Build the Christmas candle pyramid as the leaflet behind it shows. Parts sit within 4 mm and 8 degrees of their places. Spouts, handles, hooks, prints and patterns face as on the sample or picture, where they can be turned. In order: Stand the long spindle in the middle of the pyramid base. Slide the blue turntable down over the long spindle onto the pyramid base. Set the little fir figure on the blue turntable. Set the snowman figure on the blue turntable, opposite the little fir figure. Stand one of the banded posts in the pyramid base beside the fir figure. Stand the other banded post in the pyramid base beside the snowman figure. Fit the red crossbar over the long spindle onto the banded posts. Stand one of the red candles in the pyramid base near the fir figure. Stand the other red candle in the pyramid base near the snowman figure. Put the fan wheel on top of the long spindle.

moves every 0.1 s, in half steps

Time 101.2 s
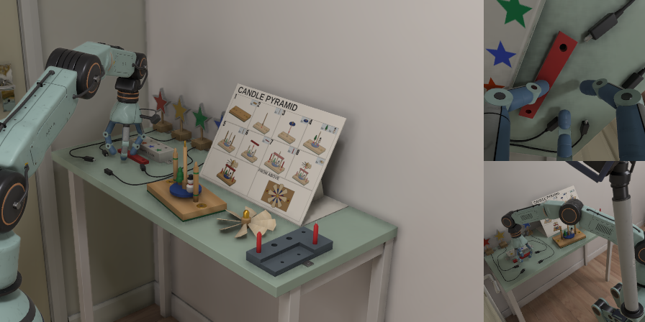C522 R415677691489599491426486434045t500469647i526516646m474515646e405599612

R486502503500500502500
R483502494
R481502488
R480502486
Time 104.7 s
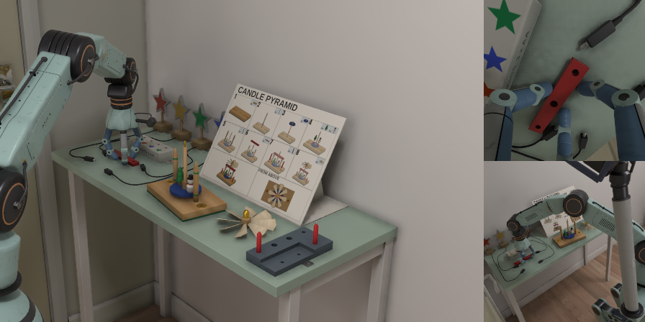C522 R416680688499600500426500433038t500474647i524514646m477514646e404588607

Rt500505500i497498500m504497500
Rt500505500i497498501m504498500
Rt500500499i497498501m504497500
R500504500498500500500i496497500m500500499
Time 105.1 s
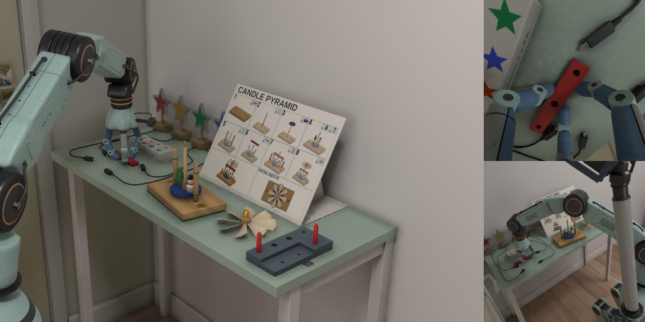C522 R416679688500600500426500433032t500476647i521513647m480512647e404588607

Ri495497500m499500500
Ri495497500
Rt500499500i495497500
Ri495497500
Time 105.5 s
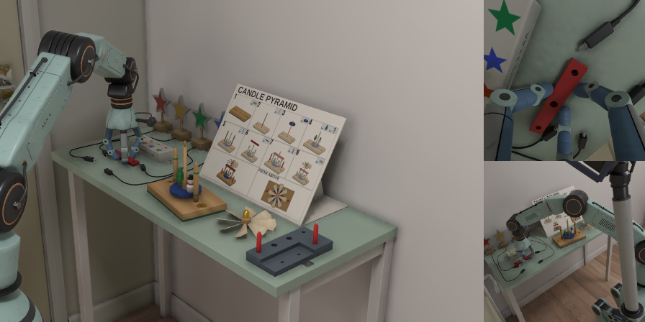C522 R416679688500600499426499433031t500475646i519511647m479512647e404588607

Ri498499499m501499499
Rt500506498i494496497m507496497
Rt500510497i490494495m512493495
Rt500512496i488492494m513492494
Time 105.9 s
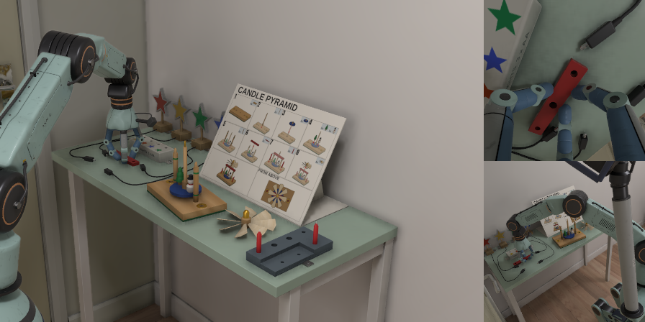C522 R416680688500600499426499433023t500476646i514510646m485510645e404588607

R498498500t500511496m509493496
R498490500i493491496m505494497
R500478500i492492495m507494496
R500466500
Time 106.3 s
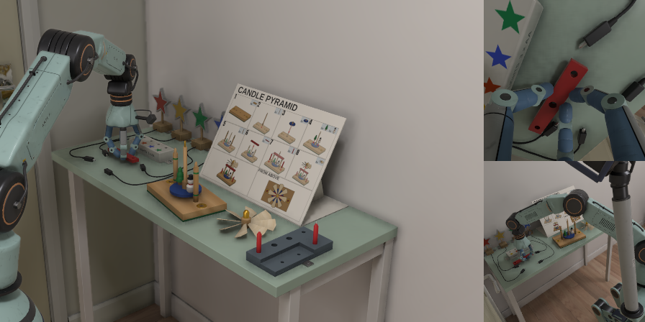C522 R416678688500600500426499433020t500476646i511509645m488509644e404587607

R500464500
R500472500
R500486500
hold
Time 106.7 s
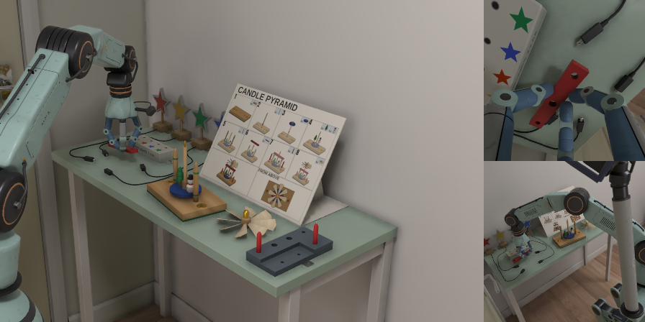C522 R416672688500600500426499433017t500476646i510509644m491508643e403585605

hold
hold
R504498498500506500500t500511496m503495498
R505494493500510500500
R507490489500516500500
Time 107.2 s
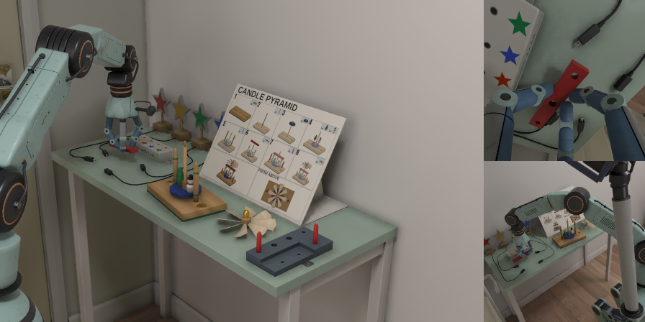C522 R417671688500600500424499436017t500476646i510509644m491508643e404585605

R511488487500520500500
R514486484498526500500
R516482480498532498500
R516480478498536498500
